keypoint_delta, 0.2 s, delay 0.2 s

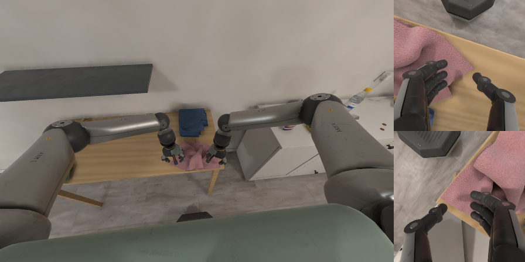R 111 712 341, -2 100 2, -78 -3 62, 44, tips 0 -33 145, 23 29 146, 0 29 147, -23 29 146. L -132 713 344, 2 100 0, -95 2 -32, 48, tips 0 35 145, 23 -31 147, 0 -31 146, -23 -31 146. Base. Head -6 52. Camera 766, 0 79 61, 100 0 0

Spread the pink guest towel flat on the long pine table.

R502504499504499496497500502t500499500i500503500m500502500r500503500 L506504501503500502495501499t500498500i500500500m500500500r500500500 E500499
